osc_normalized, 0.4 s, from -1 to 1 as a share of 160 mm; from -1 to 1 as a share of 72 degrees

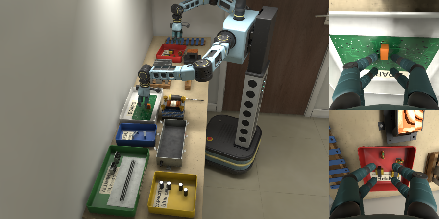R 497 -59 129, -1 4 -100, -21 98 4, 34, tips 19 -25 132, 19 24 131, -19 24 131, -19 -24 131. L 398 593 43, 15 1 -99, -34 94 -4, 26, tips 18 22 131, 19 -21 131, -19 -21 131, -19 21 131. Base. Camera -364 1672 1069, 39 -67 -64, -88 -47 -5

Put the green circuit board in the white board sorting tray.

[0.000, 0.000, 0.000, 0.000, 0.000, 0.000, -1.00, 0.000, -0.185, -0.004, 0.000, 0.180, -0.002, 0.000, 0.185, -0.006, 0.000, -0.180, -0.002, -0.104, -0.116, 0.518, 0.000, 0.000, 0.000, -0.95, 0.000, 0.250, 0.003, 0.000, -0.252, 0.000, 0.000, -0.252, -0.001, 0.000, 0.252, 0.000, 0.000, 0.000, 0.000]
